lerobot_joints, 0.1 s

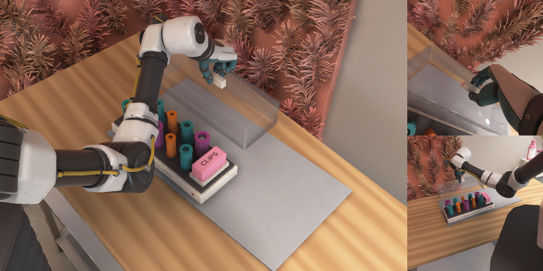R joints 31 23 76 -1 -77 35, 567 -470 995, 1 -1 -100, 75 -66 1, 11, tips 15 34 124, 24 60 125, 6 60 125, -10 41 58, -22 40 53. Torso joints 453. Base. Camera -393 -491 1875, 66 3 -75, 5 -100 1
{"j1.pos": 31.4, "j2.pos": 22.9, "j3.pos": 75.9, "j4.pos": -1.3, "j5.pos": -77.1, "j6.pos": 34.7, "grip.pos": 11, "thumb_x.pos": 15.0, "thumb_y.pos": 33.8, "thumb_z.pos": 124.5, "index_x.pos": 24.0, "index_y.pos": 59.7, "index_z.pos": 125.5, "middle_x.pos": 6.2, "middle_y.pos": 59.8, "middle_z.pos": 125.4, "ring_x.pos": -9.8, "ring_y.pos": 40.6, "ring_z.pos": 58.0, "little_x.pos": -21.5, "little_y.pos": 40.3, "little_z.pos": 53.0, "t1.pos": 452.7, "forward.pos": 0.0, "left.pos": 0.0, "turn_left.pos": 0.0}

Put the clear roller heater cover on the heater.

{"j1.pos": 30.0, "j2.pos": 23.7, "j3.pos": 86.0, "j4.pos": -0.6, "j5.pos": -85.7, "j6.pos": 35.0, "grip.pos": 0, "thumb_x.pos": 17.0, "thumb_y.pos": 51.0, "thumb_z.pos": 118.6, "index_x.pos": 22.4, "index_y.pos": 52.0, "index_z.pos": 122.9, "middle_x.pos": 5.6, "middle_y.pos": 50.9, "middle_z.pos": 121.4, "ring_x.pos": -9.8, "ring_y.pos": 41.5, "ring_z.pos": 56.8, "little_x.pos": -21.3, "little_y.pos": 40.7, "little_z.pos": 52.5, "t1.pos": 452.7, "forward.pos": -0.1, "left.pos": 0.0, "turn_left.pos": 0.0}
